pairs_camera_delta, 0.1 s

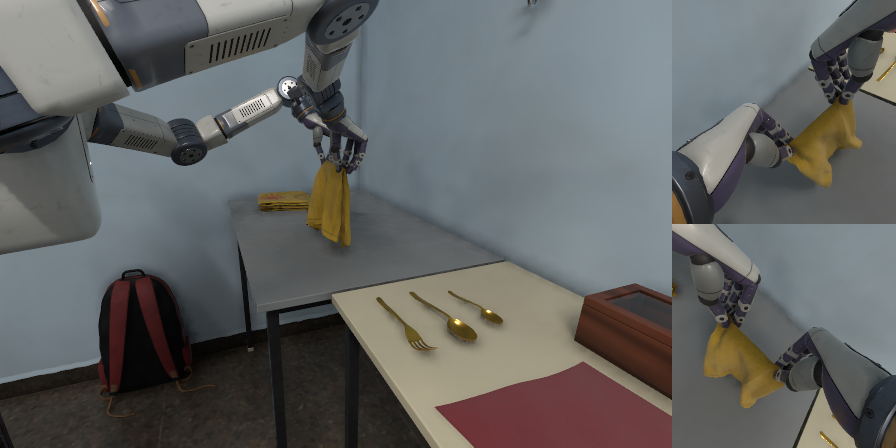R 16 -147 870, -10 89 43, 78 -20 59, 0, tips 16 38 125, 21 54 127, 4 53 126, -13 47 122, -27 49 109. L -25 -181 981, 1 99 12, -100 2 -4, 0, tips 16 -38 125, 21 -54 127, 3 -52 126, -13 -47 121, -28 -49 109. Camera 1142, 0 -95 -31

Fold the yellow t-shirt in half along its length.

R: position x=-4 y=-5 z=+17 rotation rx=+0.5 ry=+0.6 rz=-0.6 grip=-1 thumb thumb_x=+3 thumb_y=+33 thumb_z=-16 index index_x=-1 index_y=-21 index_z=-9 middle middle_x=+1 middle_y=-10 middle_z=-6 ring ring_x=+0 ring_y=+0 ring_z=+0 little little_x=-1 little_y=+0 little_z=+0 | L: position x=-4 y=-6 z=+17 rotation rx=+0.3 ry=+0.3 rz=-1.1 grip=-1 thumb thumb_x=+3 thumb_y=-32 thumb_z=-15 index index_x=-2 index_y=+21 index_z=-10 middle middle_x=+2 middle_y=+9 middle_z=-6 ring ring_x=+0 ring_y=-1 ring_z=+1 little little_x=+0 little_y=+0 little_z=+0
